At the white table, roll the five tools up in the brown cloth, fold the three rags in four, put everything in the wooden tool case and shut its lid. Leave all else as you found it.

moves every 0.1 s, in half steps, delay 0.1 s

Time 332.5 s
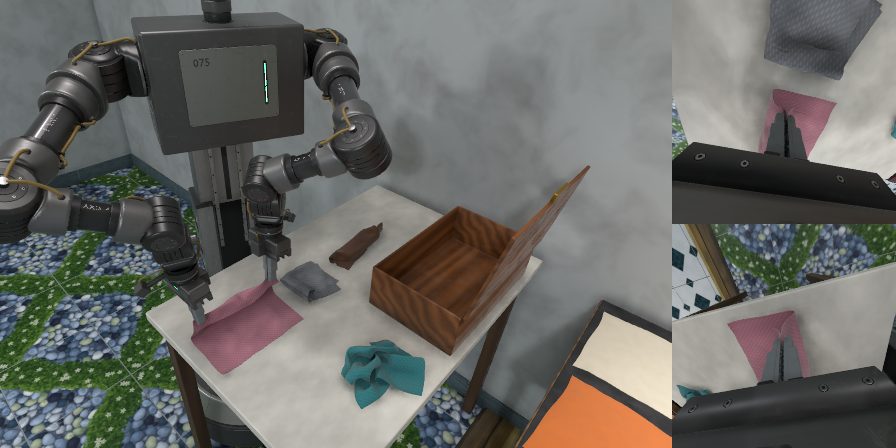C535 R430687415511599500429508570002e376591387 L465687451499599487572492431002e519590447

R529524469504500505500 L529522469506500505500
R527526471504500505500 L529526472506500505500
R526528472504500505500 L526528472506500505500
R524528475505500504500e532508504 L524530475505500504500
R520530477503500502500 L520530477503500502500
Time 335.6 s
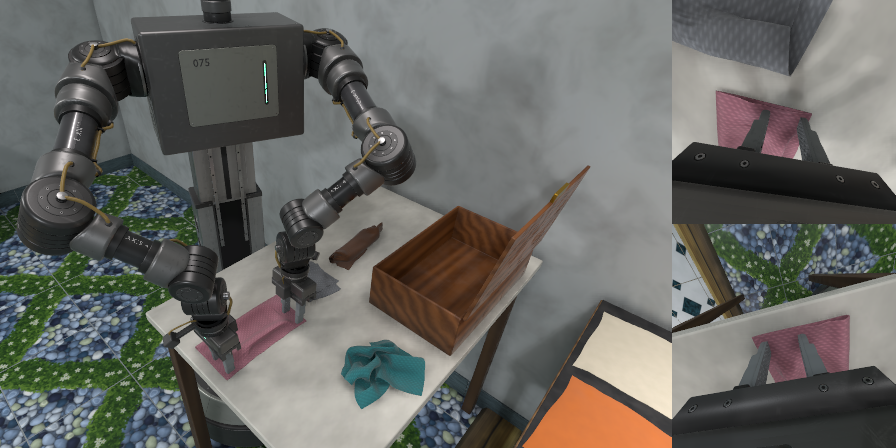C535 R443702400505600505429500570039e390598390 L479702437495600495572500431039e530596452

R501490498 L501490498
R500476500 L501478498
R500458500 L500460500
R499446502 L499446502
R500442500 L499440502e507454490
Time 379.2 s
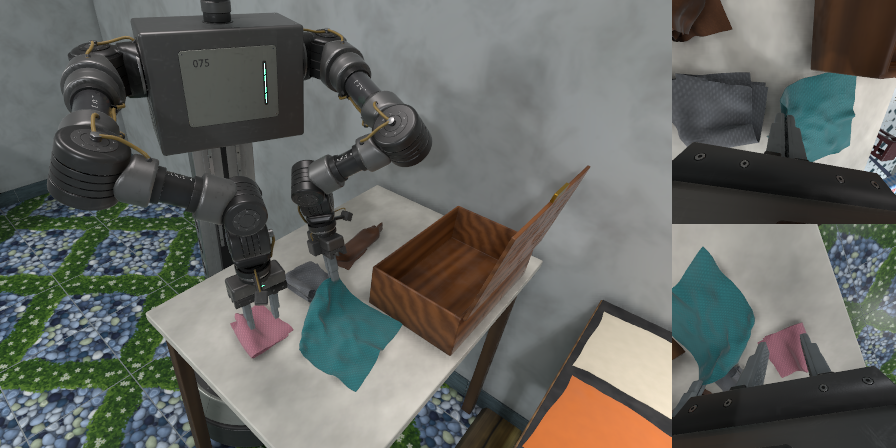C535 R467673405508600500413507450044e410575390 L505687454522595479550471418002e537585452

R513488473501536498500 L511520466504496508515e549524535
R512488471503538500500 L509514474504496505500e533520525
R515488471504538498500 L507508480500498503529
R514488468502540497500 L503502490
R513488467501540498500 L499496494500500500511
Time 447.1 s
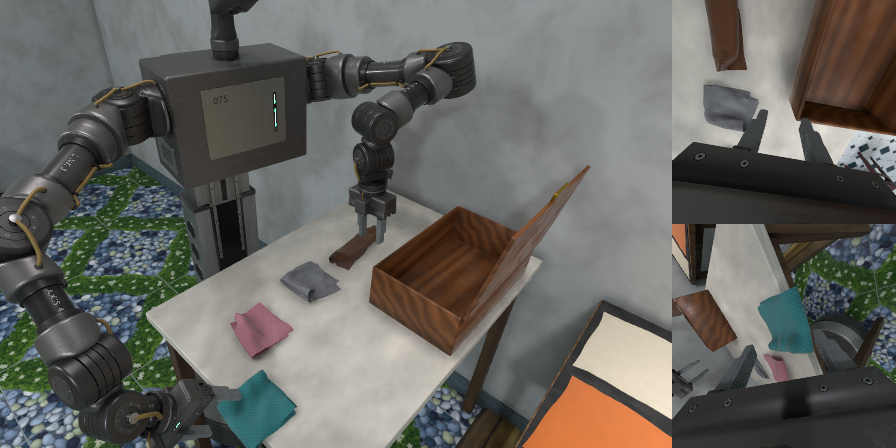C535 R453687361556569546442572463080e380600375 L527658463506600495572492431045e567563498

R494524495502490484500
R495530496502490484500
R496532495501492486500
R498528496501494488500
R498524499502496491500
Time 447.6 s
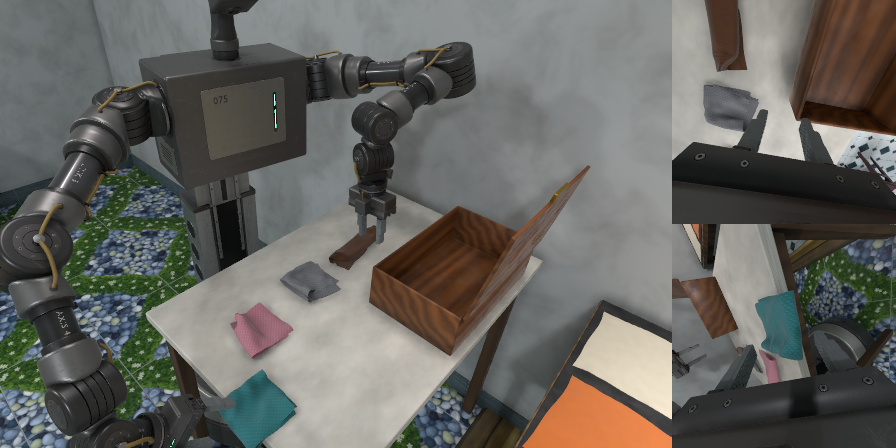C535 R452693359560561552455580459080e384609377 L527658463506600495572492431045e567563498

R498516499500498493500
hold
hold
hold
R504508505500500500497
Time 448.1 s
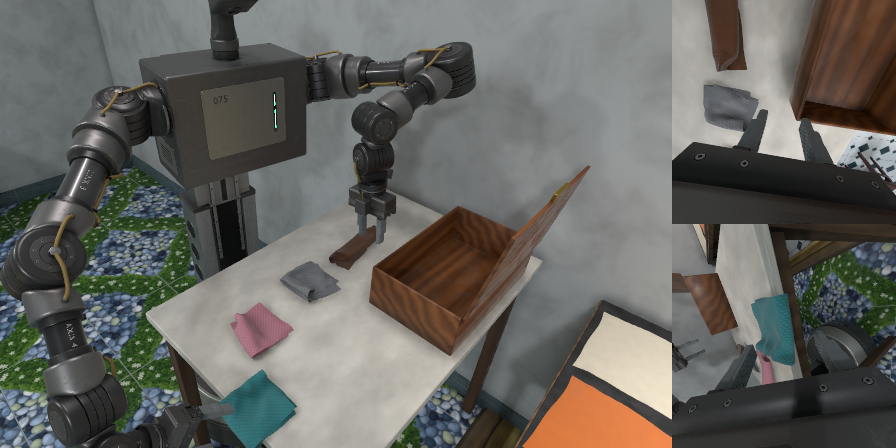C535 R451697359562557554460582459080e386614378 L527658463506600495572492431045e567563498

R506520512
R509530517
R509530517
R513526520502500501500
R515520519
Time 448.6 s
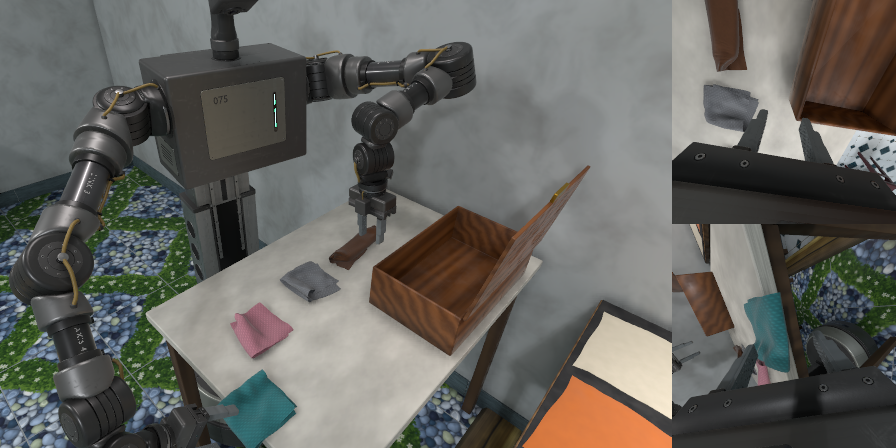C535 R453702362562557554460582459077e388617379 L527658463506600495572492431045e567563498

R520514523
R523508525500500500497
R528502529
R529502532
R525500527
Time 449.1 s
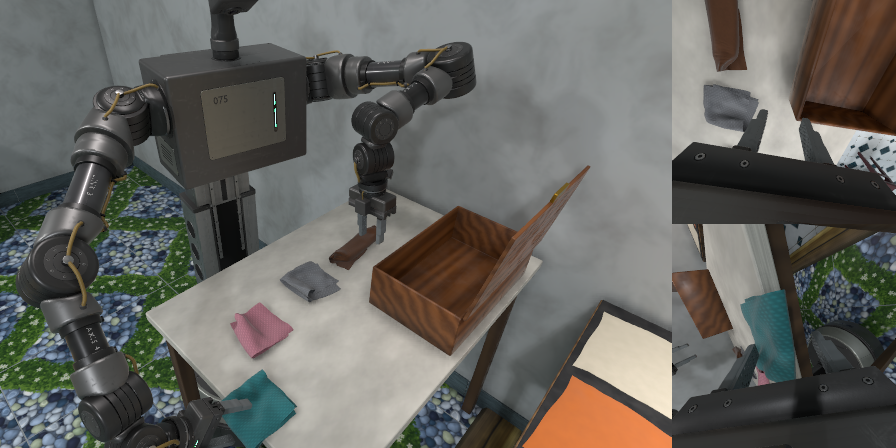C535 R459705368562557554460582459074e389619380 L527658463506600495572492431045e567563498

R518500519
R510492510
R505486506
R502478501
R499476502
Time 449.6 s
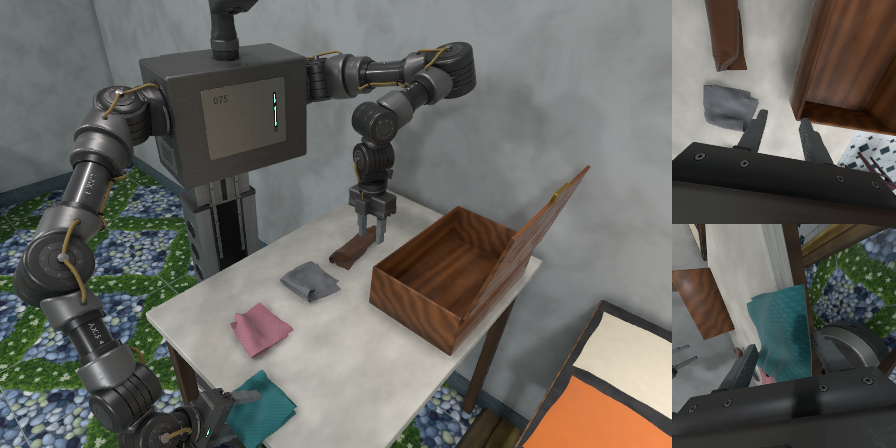C535 R462703372562557554460582459074e388618379 L527658463506600495572492431045e567563498

R498472499
R500472500
R500472500
R500472500
R502474501
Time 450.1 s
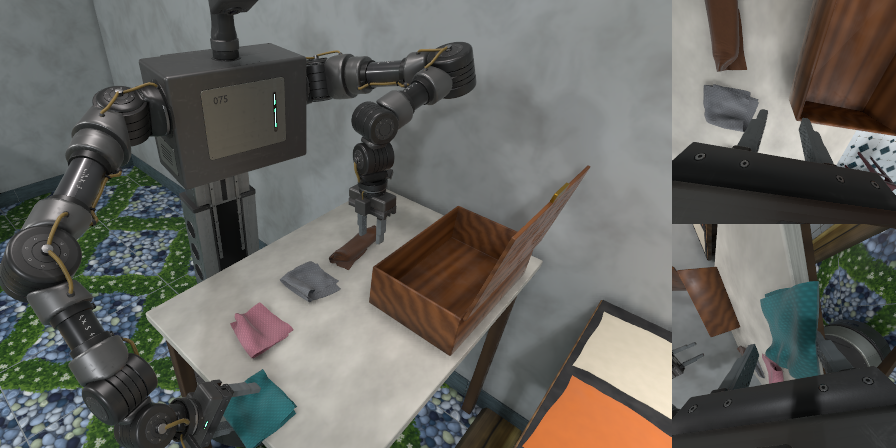C535 R462696372562557554460582459074e385612378 L527658463506600495572492431045e567563498

R500480503
R507488508
R513494513
R518496519
R518496519
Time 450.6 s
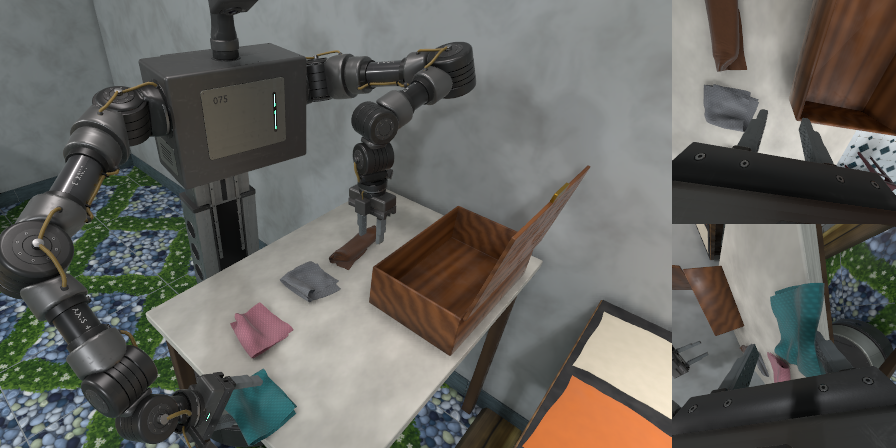C535 R464693373562557554460582459074e384610377 L527658463506600495572492431045e567563498

R512498511
R505500506
hold
hold
hold
R496502495497500500485
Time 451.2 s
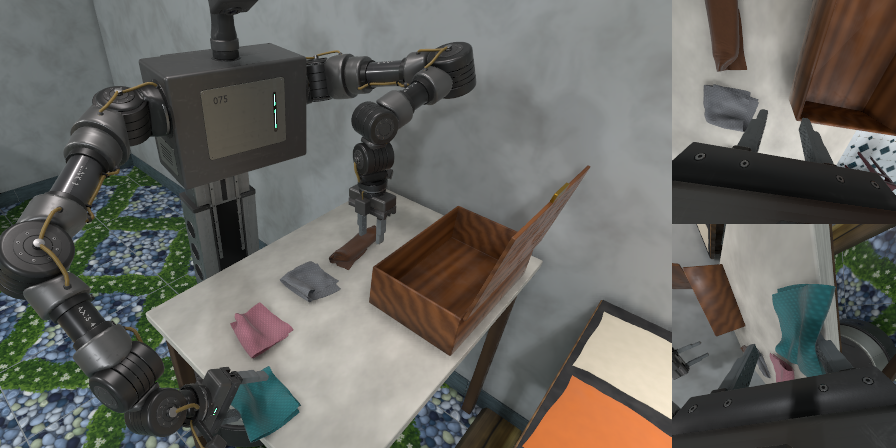C535 R466693375562557554460582459074e384610377 L527658463506600495572492431045e567563498

R492506491497500500470
R488508489
R488508489500500500469
R490508490
R490508490500500500482
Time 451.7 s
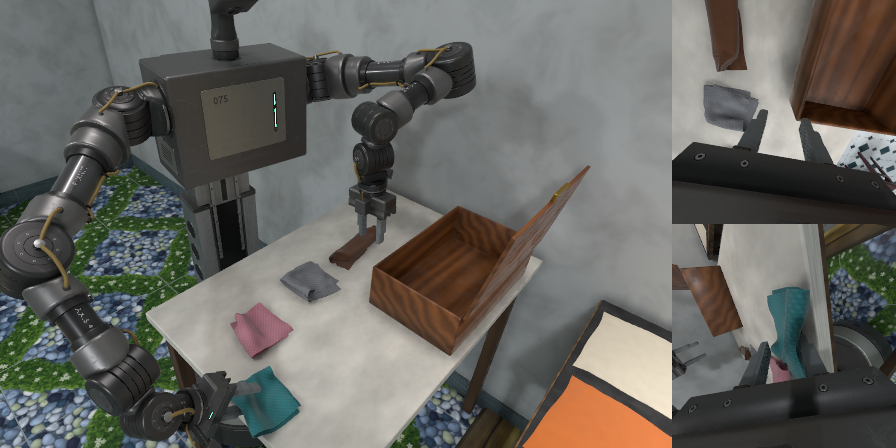C535 R464694373562558553460582458032e384611377 L527658463506600495572492431045e567563498

R490512490
R490512490500500500484
R492510491
R495508494
R497504498
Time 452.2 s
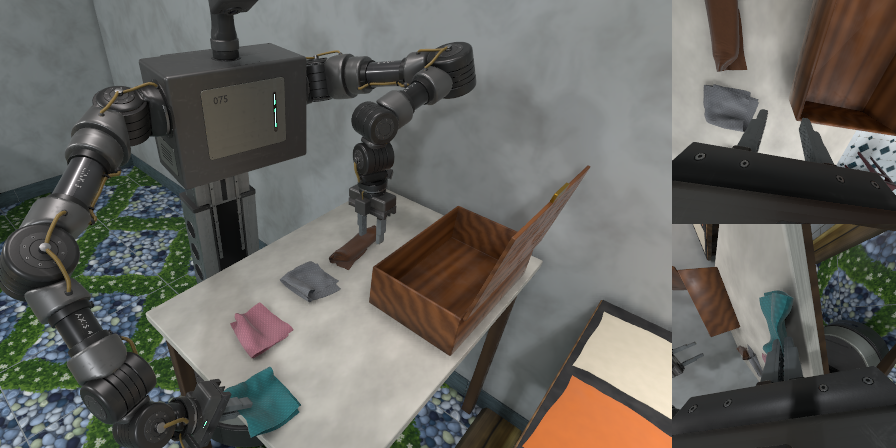C535 R462697371562558554460582458003e385613378 L527658463506600495572492431045e567563498

hold
hold
hold
R503490502496498505500
R505480506494498508500
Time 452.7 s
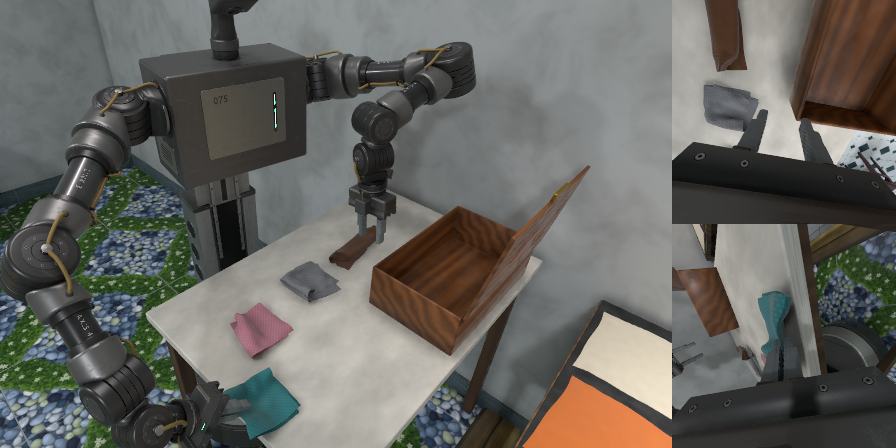C535 R461697371561558553459581458003e385612378 L527658463506600495572492431045e567563498

R507472508489496512500
R506468509487496513500
R508466509486496515500
R510466510487496517500
R512464514487498517500
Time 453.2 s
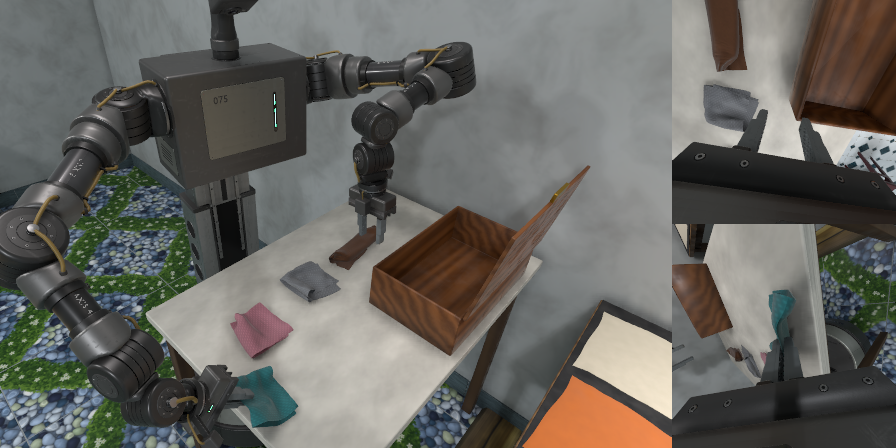C535 R463690373554569549453573450003e385603376 L527658463506600495572492431045e567563498

R515462517485502516500
R514462521485506516500
R514460521485508519500
R515460524485510519500e512448497
R518462526485512519500
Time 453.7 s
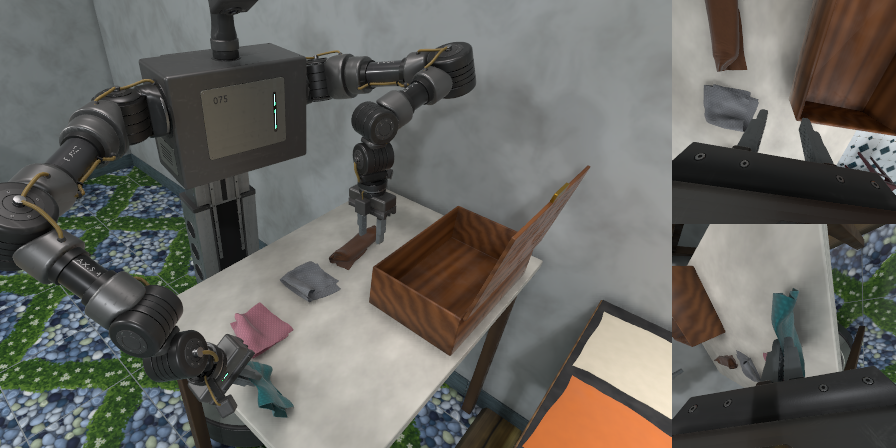C535 R466681377544581538441558444003e385592374 L527658463506600495572492431045e567563498

R517468528487512517500
R517470528488512519500
R515476529488516519500
R517480533488518519500
R515484539487522520500
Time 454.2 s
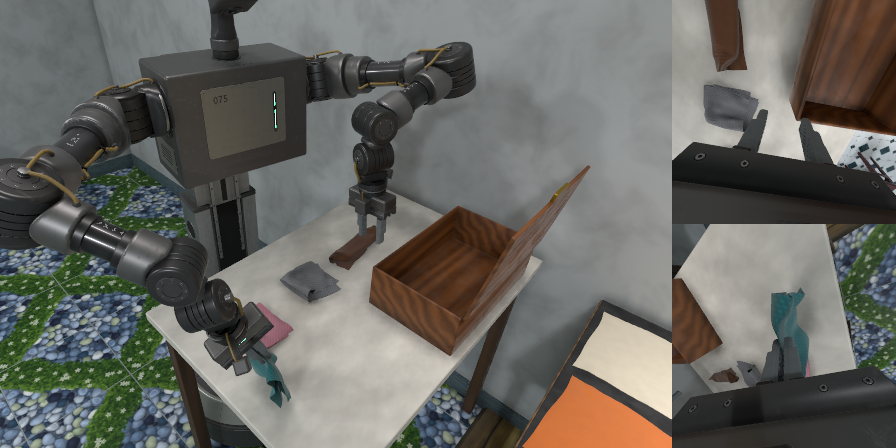C535 R471673385533592523425540447003e392581374 L527658463506600495572492431045e567563498

R516484542488524519500
R516486542488526519500
R512488540489524517500
R512488534491522516500
R508492526493518512500
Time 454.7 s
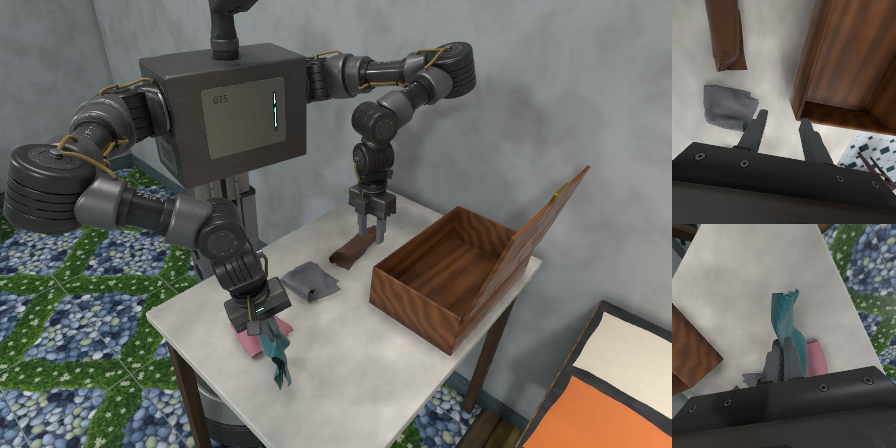C535 R474670394523597509412525460003e403576376 L527658463506600495572492431045e567563498

R505496516495510506500
hold
hold
hold
R500498500500502500500
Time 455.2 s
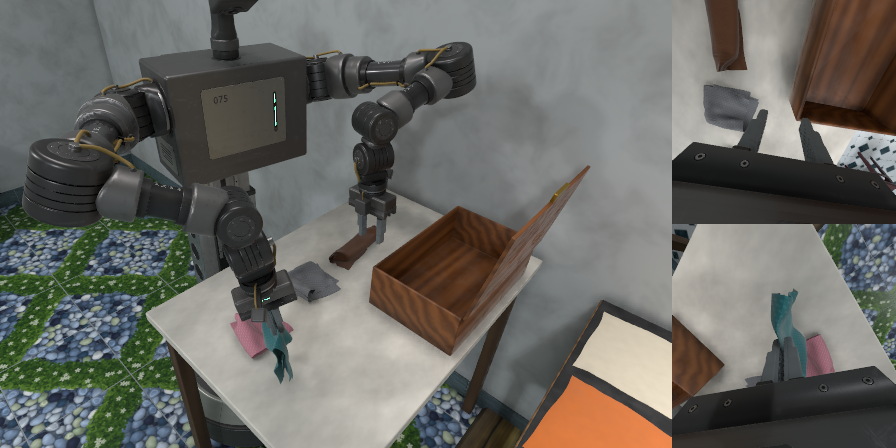C535 R475670396520598505409520464003e409575377 L527658463506600495572492431045e567563498

hold
hold
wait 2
L500498500
R499490502e502484501 L500490500e500492503
R499476502e502470501 L500476500e502478501
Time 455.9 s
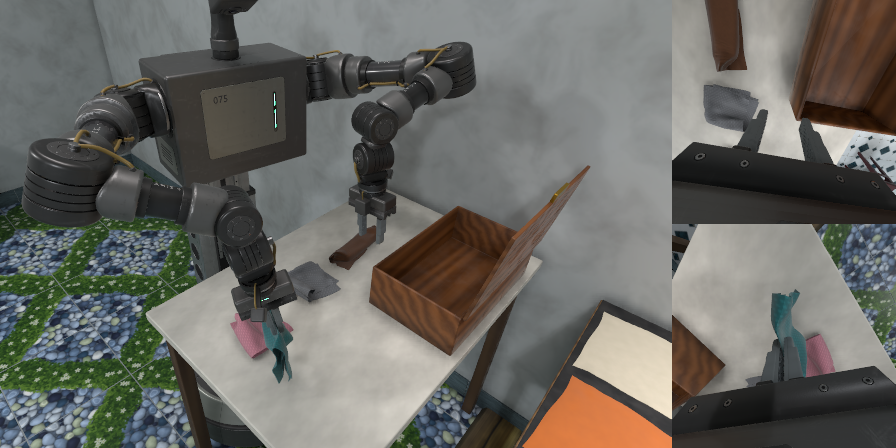C535 R475669396520598505408520465003e409574377 L527658463506600495572492431045e567563498

R500458500e502456501 L499460502e500460500
R500448500e500450500 L499448502e499450502
R499446502e499450502 L499446502e499448504
R499452502e499456502 L500450500e500454503
R500458500e500458500 L500456500e500458500
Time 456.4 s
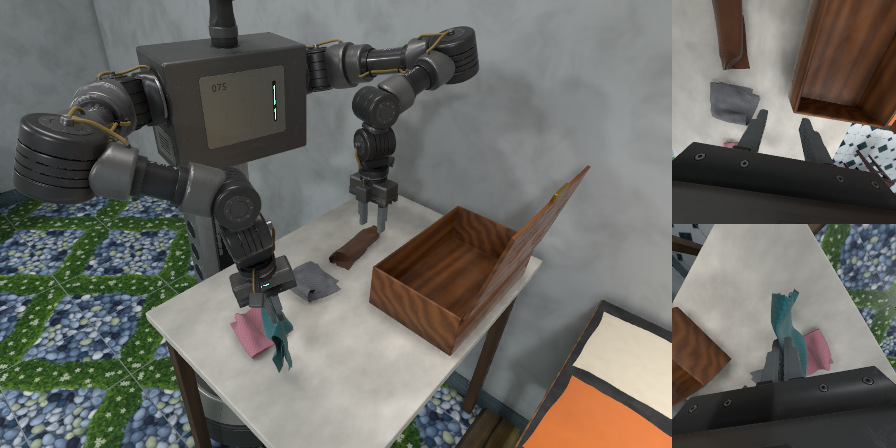C535 R475660397520598505408520465003e409564377 L527649463506600495572492431045e567554499

R501458498e500458500 L500458500e500458500
R501462498e500462500 L500462500e501462498
R500458500e500458500 L500458500e500458500
R499460502e500460500 L500460500e500460500
R499458502e500458500 L500460500e500460500
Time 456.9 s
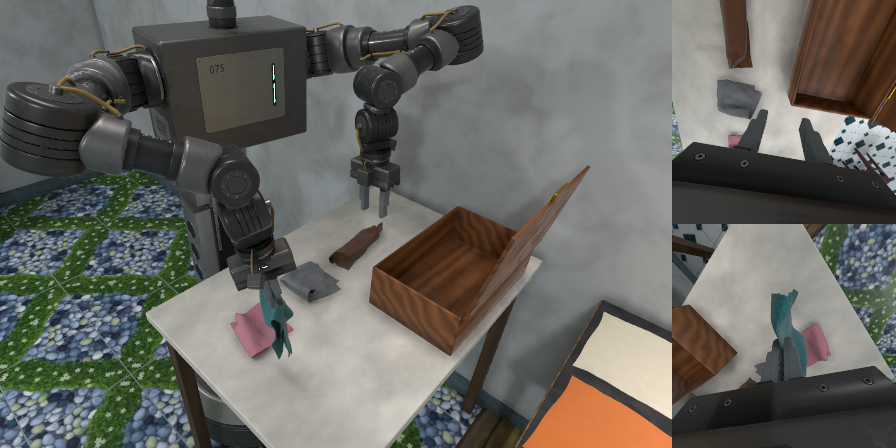C535 R475649396520598505408520465003e409554377 L527638463506600495572492431045e567544499

R500460500e500460500 L500460500e500460500
R500462500e500460500 L500462500e500462500
R500464500e500464500 L500464500e500464500
R500466500e500464500 L499466502e501466498
R500472500e503468500 L500472500e501468496
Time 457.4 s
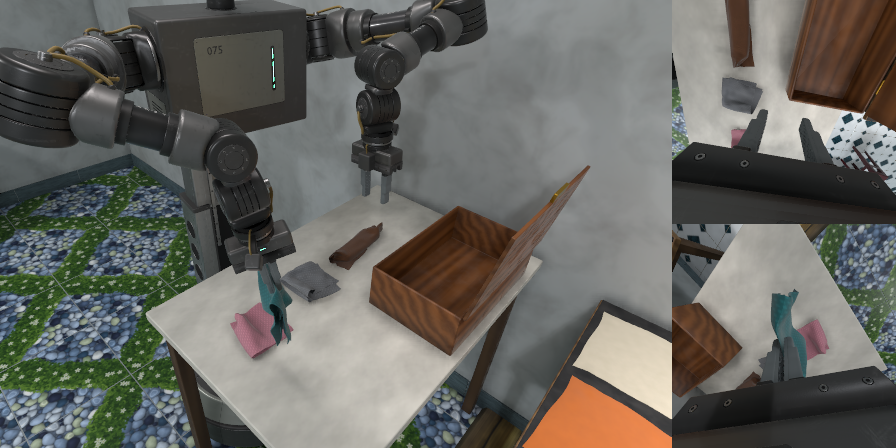C535 R475640396520598505408520465003e409544377 L527628463506600495572492431045e567534499

R500484500 L500484500
hold
hold
hold
hold
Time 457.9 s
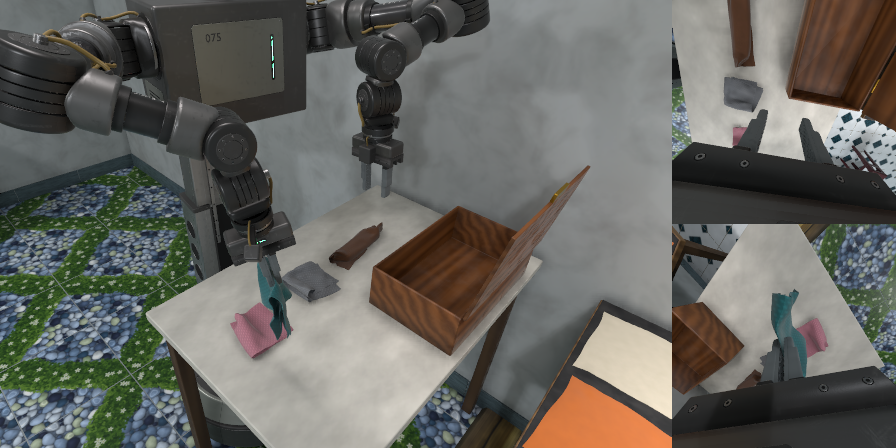C535 R475636396520598505408520465003e409540377 L527625463506600495572492431045e567530498

hold
hold
L497500500500502500500
L491504496498504503500
L482510491495510506500
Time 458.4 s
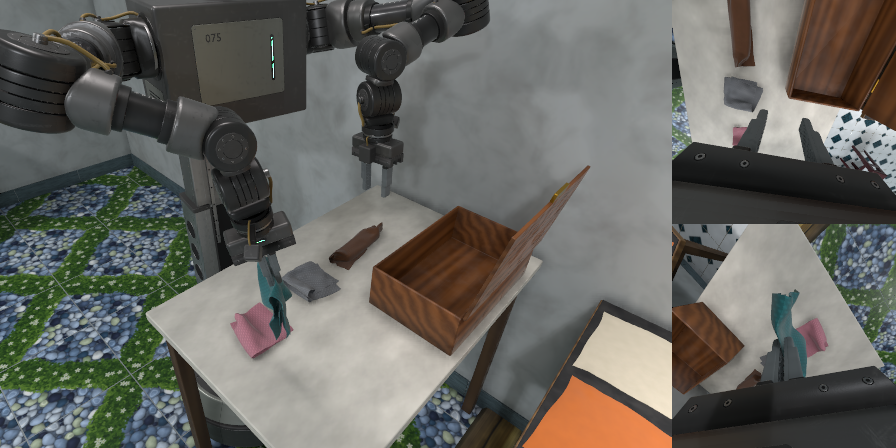C535 R475636396520598505408520465003e409540377 L526625463506600495571492430045e567531498

L471516485494516508500e506530495
L459522481490520510500e506542492
L447524477486524512500e508552493
L437526474481528515500e508562496
L427524470477532517500e508572499
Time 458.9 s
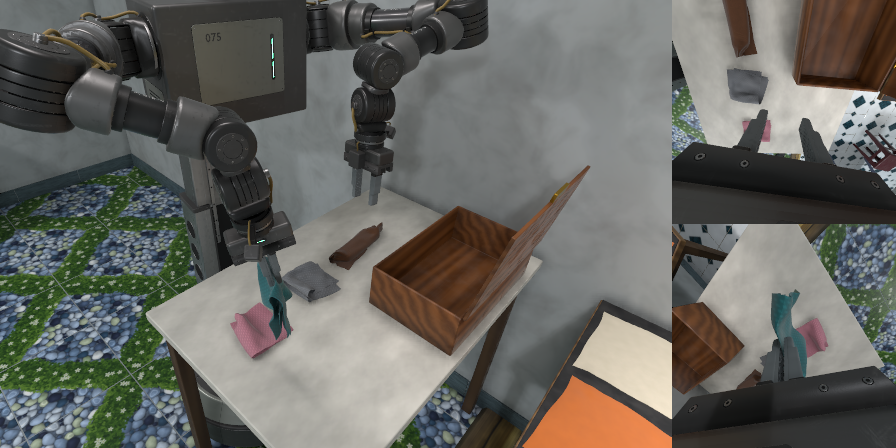C535 R475636396520598505408520465003e409540377 L519629459497599488562492422045e568538497

L420524467474534518500e507586498
L414522465471532518500e506594499
L411514462465532519500e502600507
L414510462461528518500e501608516
L416500461458524516500e497614520
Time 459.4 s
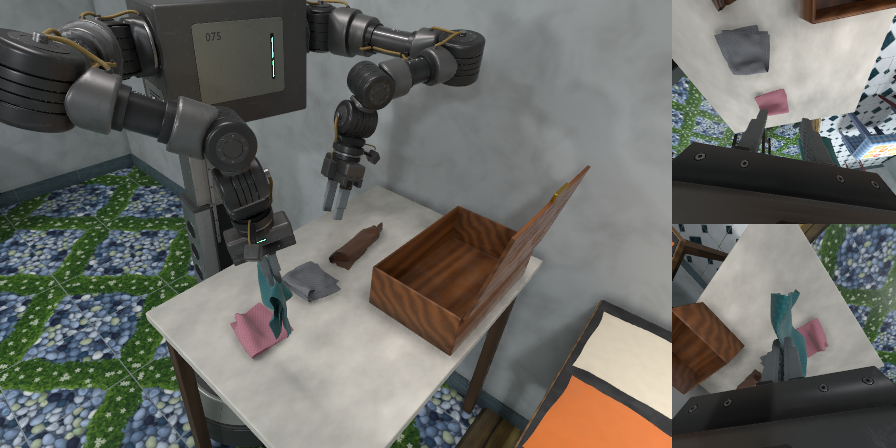C535 R475636396520598505408520465003e409540377 L499635451477592470540481411045e569559496

L422494461455520513500e488622526
L434488462454514510500e485622533
L449486464455506506500e480624543
L468484466456498502500e473624552
L487486470458490496500e466622562
